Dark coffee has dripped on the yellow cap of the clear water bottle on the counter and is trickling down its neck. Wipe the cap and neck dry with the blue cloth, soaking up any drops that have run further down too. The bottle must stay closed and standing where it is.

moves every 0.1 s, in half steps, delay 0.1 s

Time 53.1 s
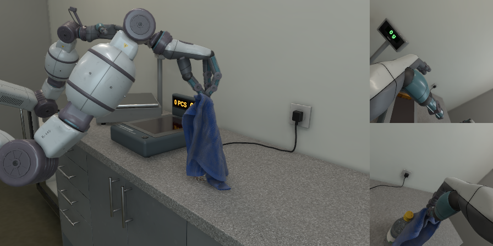C515 R516536474534594504593466512000t523547654i530565656m506561652e402578436 L432498596570511429429500430119t521513652i530370654m506370654e318588651

hold
hold
hold
hold
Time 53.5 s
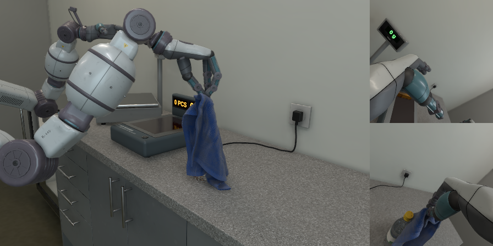C515 R516536474534594504593466512000t523547654i530565656m506561652e402578436 L432498596570511429429500430119t521513652i530370654m506370654e318588651

hold
hold
hold
hold
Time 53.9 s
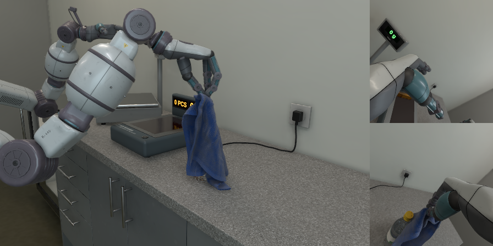C515 R516536474534594504593466512000t523547654i530565656m506561652e402578436 L432498596570511429429500430119t521513652i530370654m506370654e318588651

hold
hold
hold
hold
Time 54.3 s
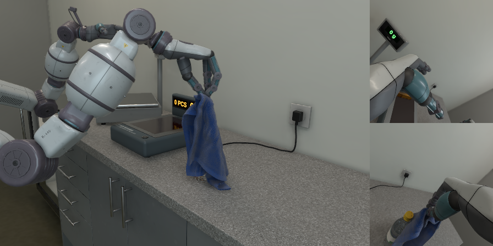C515 R516536474534594504593466512000t523547654i530565656m506561652e402578436 L432498596570511429429500430119t521513652i530370654m506370654e318588651

hold
hold
hold
hold
